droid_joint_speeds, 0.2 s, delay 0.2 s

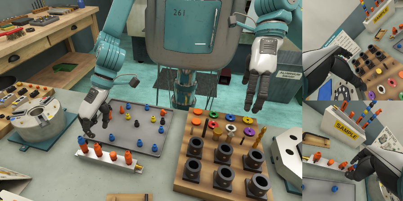R joints 34 19 -34 95 2 -88 53, 538 -204 121, 0 0 -100, 92 -38 0, 18, tips 15 24 124, 16 70 126, 6 43 71. L joints 39 40 -37 134 31 -105 53, 417 193 248, 0 0 -100, -100 0 0, 96, tips 15 12 123, 21 -106 124, 4 -106 125. Torso joints 431. Base. Camera 844 64 533, -74 -23 -63, -28 96 -2

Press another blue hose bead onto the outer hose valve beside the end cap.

[-0.21, -0.32, -0.33, -0.08, -0.41, 0.00, 0.34, 0.82, 0.000, 0.000, 0.000, 0.000, 0.000, 0.000, 0.001, -0.001, 0.005, 0.00, 0.00, 0.00, 0.00, 0.00, 0.00, 0.00, 0.00, 0.000, 0.000, 0.000, 0.000, 0.000, 0.000, 0.000, 0.000, 0.000, -0.002, 0.000, 0.000, 0.00]
